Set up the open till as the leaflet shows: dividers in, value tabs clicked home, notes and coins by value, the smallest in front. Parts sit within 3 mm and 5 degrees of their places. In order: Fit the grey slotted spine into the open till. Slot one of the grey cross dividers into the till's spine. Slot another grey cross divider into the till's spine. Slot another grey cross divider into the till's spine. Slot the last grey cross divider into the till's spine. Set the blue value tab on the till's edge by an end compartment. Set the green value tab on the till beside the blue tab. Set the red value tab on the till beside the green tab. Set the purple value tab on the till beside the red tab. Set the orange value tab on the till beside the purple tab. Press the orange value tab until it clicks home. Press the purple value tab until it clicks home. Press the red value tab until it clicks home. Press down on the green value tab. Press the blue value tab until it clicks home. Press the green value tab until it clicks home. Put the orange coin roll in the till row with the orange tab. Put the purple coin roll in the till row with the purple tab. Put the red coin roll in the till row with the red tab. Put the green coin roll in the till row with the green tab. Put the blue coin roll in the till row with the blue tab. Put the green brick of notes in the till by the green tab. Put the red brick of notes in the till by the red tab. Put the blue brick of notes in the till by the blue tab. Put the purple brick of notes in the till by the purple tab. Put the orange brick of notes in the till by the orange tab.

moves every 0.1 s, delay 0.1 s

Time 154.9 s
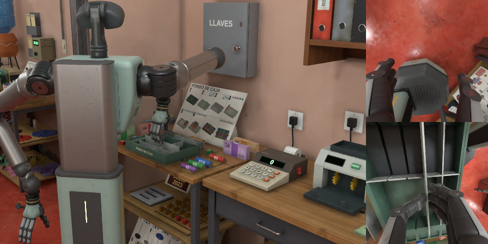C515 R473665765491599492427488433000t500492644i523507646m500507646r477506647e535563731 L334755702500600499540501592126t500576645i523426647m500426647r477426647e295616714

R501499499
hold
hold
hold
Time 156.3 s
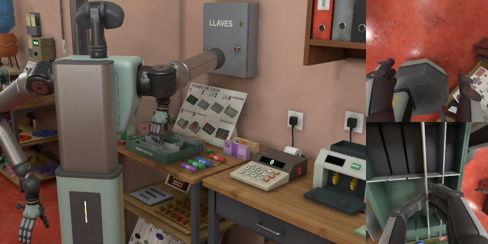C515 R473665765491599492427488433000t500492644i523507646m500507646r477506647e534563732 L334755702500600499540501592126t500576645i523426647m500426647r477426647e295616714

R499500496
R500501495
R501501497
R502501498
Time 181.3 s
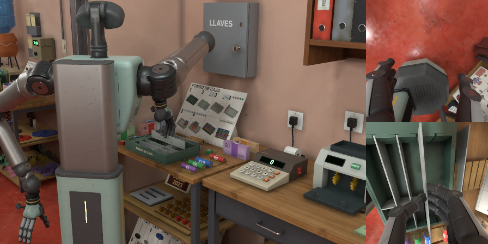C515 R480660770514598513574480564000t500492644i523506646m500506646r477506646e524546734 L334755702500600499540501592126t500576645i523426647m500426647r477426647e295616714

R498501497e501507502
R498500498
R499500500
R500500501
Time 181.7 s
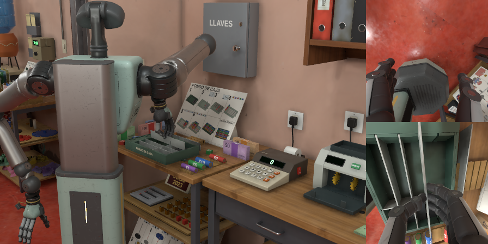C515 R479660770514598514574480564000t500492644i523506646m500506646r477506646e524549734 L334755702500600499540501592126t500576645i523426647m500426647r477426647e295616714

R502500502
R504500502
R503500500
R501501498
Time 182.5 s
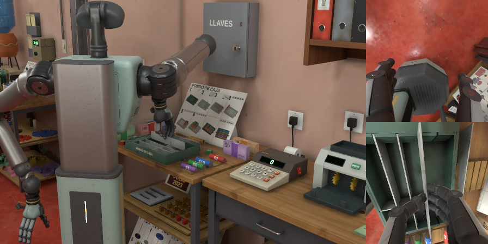C515 R480661770514598514574480564000t500492644i523506646m500506646r477506646e525549735 L334755702500600499540501592126t500576645i523426647m500426647r477426647e295616714

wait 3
R500501499
R500503499
R501505499
R501505499
R500505499
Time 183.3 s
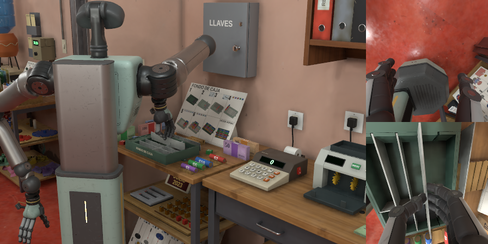C515 R479662770514598513574480564000t500492644i523506646m500506646r477506646e524550735 L334755702500600499540501592126t500576645i523426647m500426647r477426647e295616714

R500505499
R501505499
R501505499
R501505499t500523487i500484492m500486493r500485492
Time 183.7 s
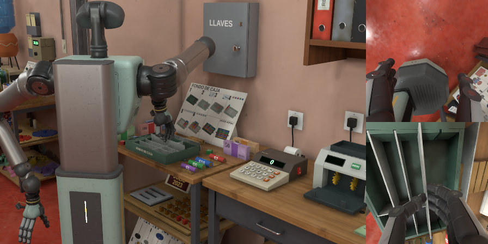C515 R479665770514598514574480564000t500492644i523506646m500506646r477506646e524552736 L334755702500600499540501592126t500576645i523426647m500426647r477426647e295616714

R501498499
hold
hold
R500500498
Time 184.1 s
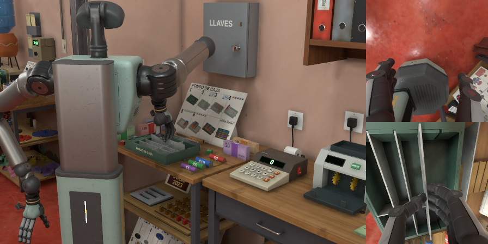C515 R479665770514598513574480564000t500492644i523506646m500506646r477506646e524552736 L334755702500600499540501592126t500576645i523426647m500426647r477426647e295616714

hold
hold
R501499499
R502499499
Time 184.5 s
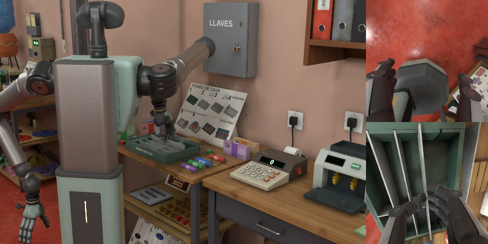C515 R479665770514598514574480564000t500492644i523506646m500506646r477506646e524552736 L334755702500600499540501592126t500576645i523426647m500426647r477426647e295616714

R503499500501501500500
R504500500
R503500501
R501500501500500499500
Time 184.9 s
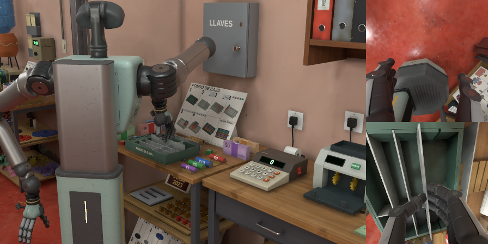C515 R480665770514598514575480563000t500492644i523506646m500506646r477506646e525552736 L334755702500600499540501592126t500576645i523426647m500426647r477426647e295616714

R499500500
R498500499
R497500497
R497500496
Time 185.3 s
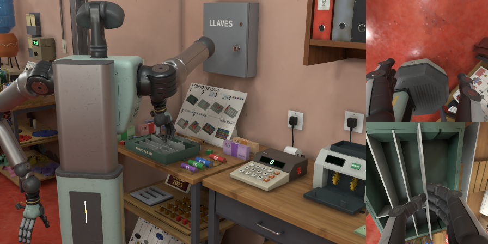C515 R479665770515598514575479563000t500492644i523506646m500506646r477506646e524552736 L334755702500600499540501592126t500576645i523426647m500426647r477426647e295616714

R498500496
R500500496
R501500498t500522488i500484491r500484492
R501500499
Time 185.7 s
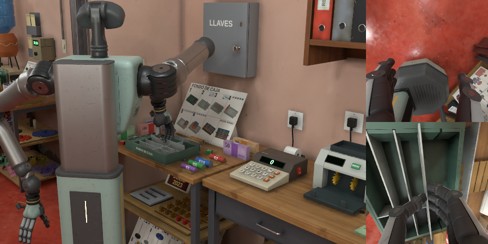C515 R479665770515598514575479563000t500492644i523506646m500506646r477507646e523552736 L334755702500600499540501592126t500576645i523426647m500426647r477426647e295616714

R501500499
hold
hold
hold
R501500499
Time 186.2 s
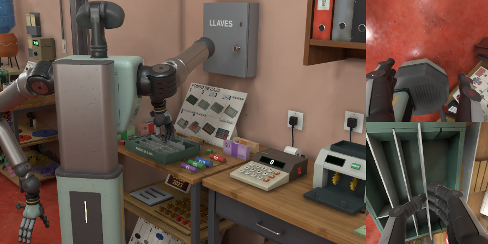C515 R479665770515598514575479563000t500492644i523506646m500506646r477506646e524552736 L334755702500600499540501592126t500576645i523426647m500426647r477426647e295616714

R501502499
R500504499
R500504499
R501504499
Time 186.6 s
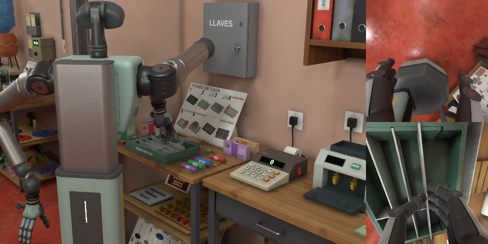C515 R479667770515598514575479563000t500492644i523506646m500506646r477506646e523553737 L334755702500600499540501592126t500576645i523426647m500426647r477426647e295616714

R501504499
R500504499
R500504499
R501503499
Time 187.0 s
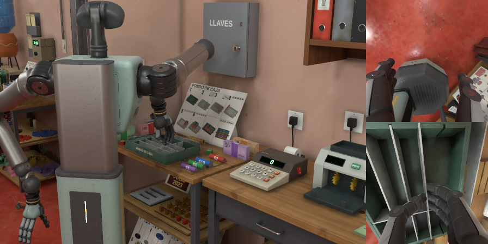C515 R479669770515598514575479563000t500492644i523506646m500506646r477506646e523554737 L334755702500600499540501592126t500576645i523426647m500426647r477426647e295616714

hold
R500500499
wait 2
Rt500513494i500491496m500492497r500491496
Rt500501500i500499500m500499500r500499500
Rt500499500i500501500m500501500r500501500
R501500499
Rt500499499i500500499m500500499r500500499
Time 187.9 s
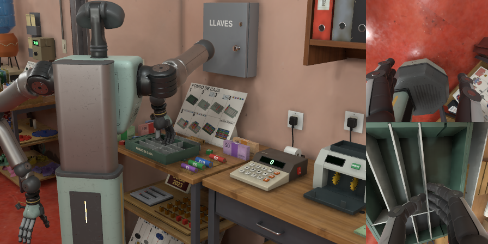C515 R479669770515598514575479563000t500490645i523507647m500508647r477508647e523555737 L334755702500600499540501592126t500576645i523426647m500426647r477426647e295616714

Ri500501499m500501499r500501499
Rt500498500
Ri500501500m500502500r500501500
Rm500501500
Rr500501500
Ri500502500m500501500r500501500
Rm500501501
Ri500502501r500501501
R501495499500502500500t500499501m500501501
R501485500500507500500r500501500
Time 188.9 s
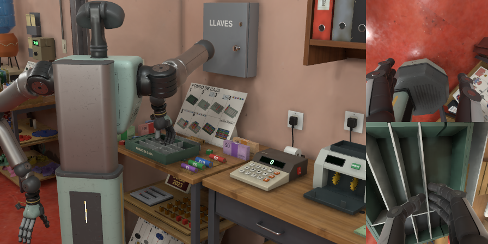C515 R479670770515598514575479563005t500488644i523511646m500511647r477511647e523555737 L334755702500600499540501592126t500576645i523426647m500426647r477426647e295616714

R503480503500518501500
R508482509500534502500
R512486513499546502500
R511492512499549502500
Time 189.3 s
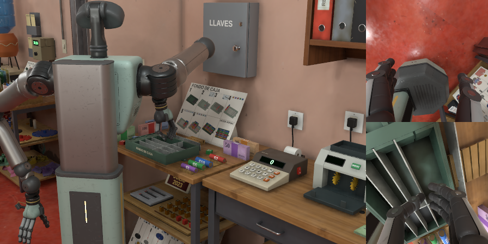C515 R482662773517598507593481531006t500487645i523511647m500511647r477511646e524553736 L334755702500600499540501592126t500576645i523426647m500426647r477426647e295616714

R509495510500550502500e498507503
R510496509500550502500e497501502
R511496510501550501500e498499501
R511496511502550501500e503506500
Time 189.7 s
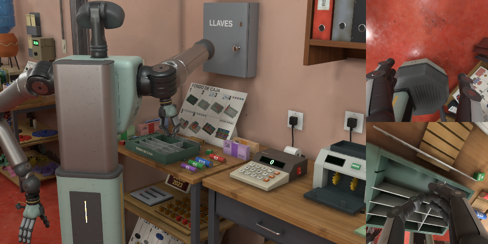C515 R485660777515599495593485467006t500487645i523511647m500511647r477511646e523554737 L334755702500600499540501592126t500576645i523426647m500426647r477426647e295616714

R511498511502549502500e508511498
R513498511502550502500e508507497
R513498511502550501500e506502497
R511498511502550500500
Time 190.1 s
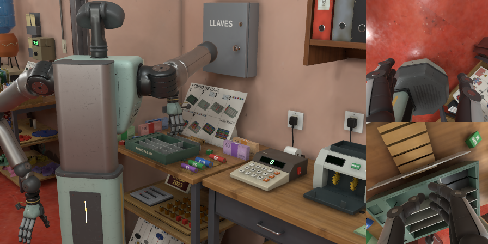C515 R491659783504599489535488407006t500487645i523511647m500511647r477511646e526557736 L334754702500600499540501592126t500576645i523426647m500426647r477426647e295616714

R510498510503550500500
R511499509503550500500
R512500509502548500500e509507495
R512502511502543499500e503501498
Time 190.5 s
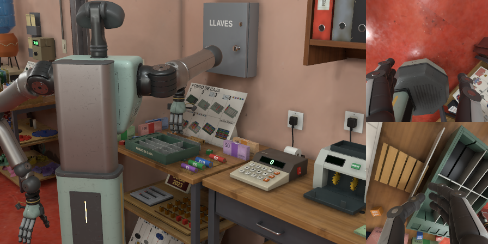C515 R495659788496600492461491408006t500487645i523511647m500511647r477511646e532561733 L334755702500600499540501592126t500576645i523426647m500426647r477426647e295616714

R511504511502534499500e501503500
R507507507501520499500
R503507502500510500500
hold
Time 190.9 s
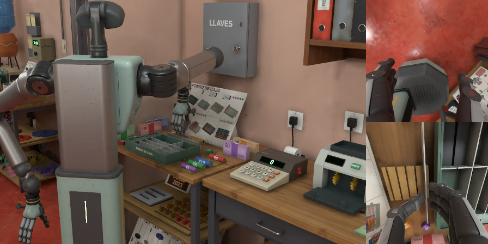C515 R499661792495600495426493433006t500487645i523511647m500511647r477511646e533562733 L334755702500600499540501592126t500576645i523426647m500426647r477426647e295616714

hold
hold
hold
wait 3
R500507499501501500500
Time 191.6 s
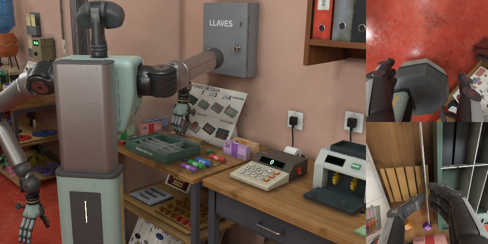C515 R499662792494600495425493434006t500487645i523511647m500511647r477511646e533563733 L334755702500600499540501592126t500576645i523426647m500426647r477426647e295616714

R500514499
R500517499
R501514499
R501508499
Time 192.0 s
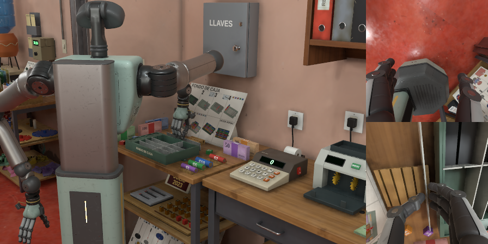C515 R499668792495600496424493435006t500487645i523511647m500511647r477511646e533566733 L334755702500600499540501592126t500576645i523426647m500426647r477426647e295616714

hold
hold
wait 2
R500499499t500504500i500496500m500496500r500497501
R500499499500499500500t500505500i500494500m500494500r500496501
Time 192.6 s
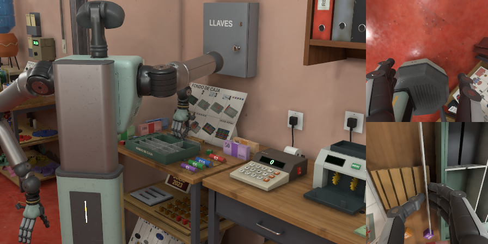C515 R499669792495600496424493435006t500487645i523511647m500511647r477511646e533567733 L334755702500600499540501592126t500576645i523426647m500426647r477426647e295616714

Rt500506500i500494500r500495500
R500499499t500501499i500499499m500499499r500499499
Rt500511495i500495497m500495497r500495497
R500498499t500520488i500489494m500489494r500490495
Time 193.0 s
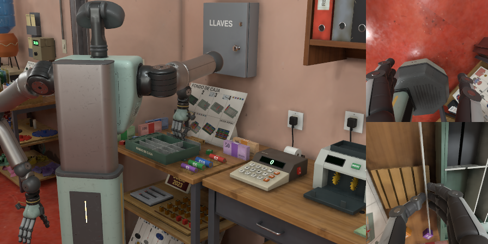C515 R499669792495600496425493434000t500490645i523508647m500508647r477508647e533567734 L334755702500600499540501592126t500576645i523426647m500426647r477426647e295616714

R501493499t500526484i500485493m500485493r500486494
R501487498500501500500
R499479497r500487494
R496472493
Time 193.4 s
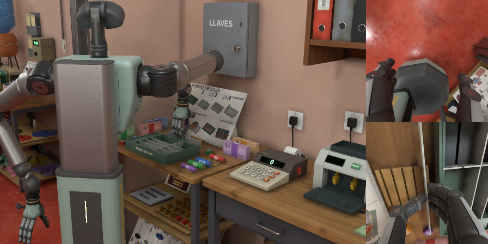C515 R499665792495600496424493435000t500492644i523507646m500507646r477507646e533566733 L334755702500600499540501592126t500576645i523426647m500426647r477426647e295616714

R487472481499500501500
R478477469497500503500e506482491
R476487466497499503500e503483493
R480495471497499502500
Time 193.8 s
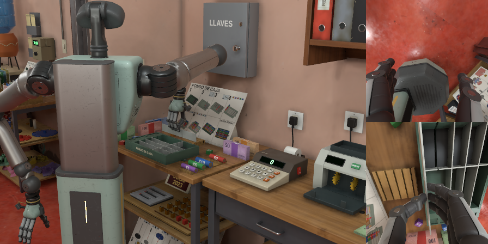C515 R493655785493600495425491435000t500492644i523507646m500507646r477507646e536559730 L334755702500600499540501592126t500576645i523426647m500426647r477426647e295616714

R488503482
R495507493499500501500
R499506498
hold
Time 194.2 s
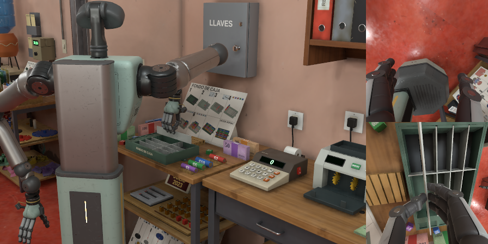C515 R487656777491599492425488435000t500492644i523507646m500507646r477507646e537558728 L334755702500600499540501592126t500576645i523426647m500426647r477426647e295616714

hold
hold
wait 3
R501503499500500501500
R501506498499501502500
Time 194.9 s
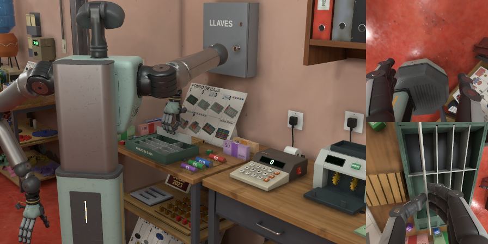C515 R487656777491599492425488435000t500492644i523507646m500507646r477507646e537558728 L334755702500600499540501592126t500576645i523426647m500426647r477426647e295616714

R501506498
R500504498
R500502500
R502501502
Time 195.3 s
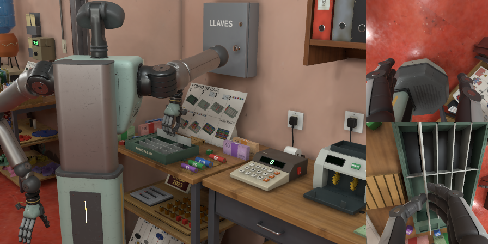C515 R487659776489599491425486435000t500492644i523507646m500507646r477507646e538560728 L334754702500600499540501592126t500576645i523426647m500426647r477426647e295616714

R503501501
R503501498
R501500496
R498500496
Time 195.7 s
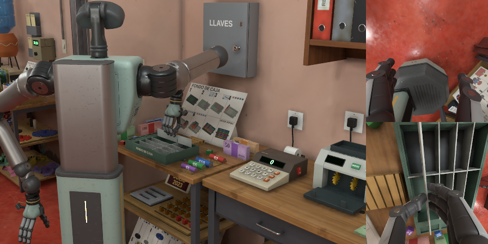C515 R488660777489599491425486435000t500492644i523507646m500507646r477507646e538561729 L334755702500600499540501592126t500576645i523426647m500426647r477426647e295616714

R497500497
R497500498
R499500500
R501500501
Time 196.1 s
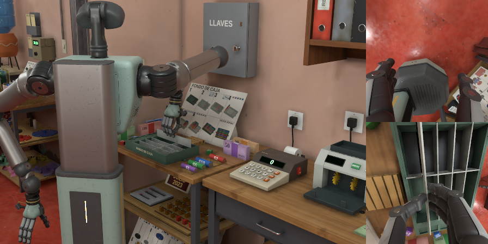C515 R487660776489599491425486435000t500492644i523507646m500507646r477507646e538561729 L334755702500600499540501592126t500576645i523426647m500426647r477426647e295616714

R503500502
R504500502
R502500499
R501501497
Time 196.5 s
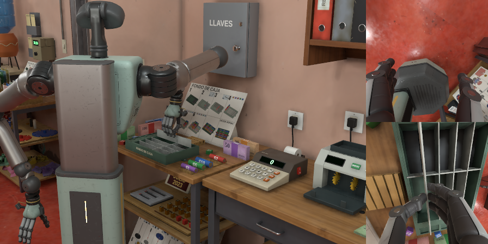C515 R487660777489599491425486435000t500492644i523507646m500507646r477507646e537561729 L334755702500600499540501592126t500576645i523426647m500426647r477426647e295616714

R500501497
R500500498
hold
hold
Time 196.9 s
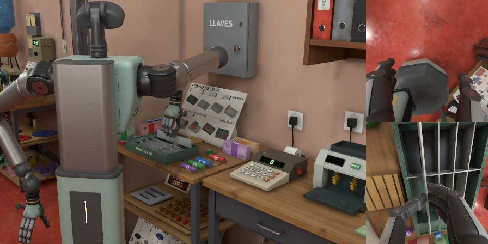C515 R487661777489599491425486435000t500492644i523507646m500507646r477507646e537561729 L334755702500600499540501592126t500576645i523426647m500426647r477426647e295616714

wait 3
R500501499
R500503499
R501505498
R501506498
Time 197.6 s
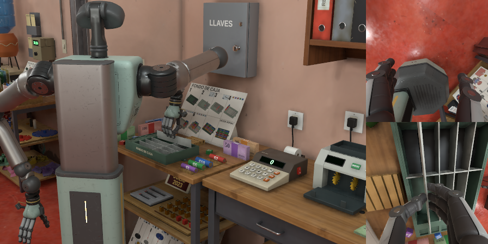C515 R487662777489599491425486435000t500492644i523507646m500507646r477507646e537562729 L334755702500600499540501592126t500576645i523426647m500426647r477426647e295616714

R501506498
R501506498
R501507498
R501507497
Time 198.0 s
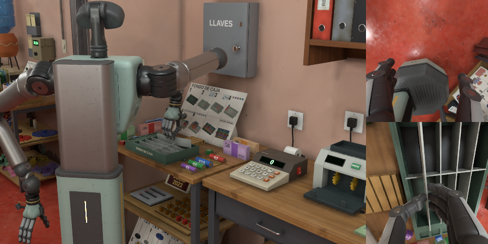C515 R487664777489599491425486435000t500492644i523506646m500507646r477507646e537563730 L334755702500600499540501592126t500576645i523426647m500426647r477426647e295616714

R501499499
R502496498
hold
hold
